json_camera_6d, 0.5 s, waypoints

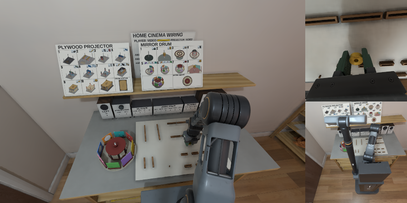R 242 272 766, 0 77 63, 98 -14 17, 29. Base. Head -6 39. Camera 740, 0 -78 -63
{"arm": {"position": [0.242, 0.272, 0.766], "rotation": [-0.218, -0.619, 0.755, 0.976, -0.142, 0.165], "gripper": 0.029}, "base": [0.000, 0.000, 0.000], "head": [-0.100, 0.682]}

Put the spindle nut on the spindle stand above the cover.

{"arm": {"position": [0.138, 0.250, 0.729], "rotation": [-0.686, -0.457, 0.567, 0.728, -0.437, 0.529], "gripper": 0.000}, "base": [0.000, 0.000, 0.000], "head": [-0.100, 0.682]}
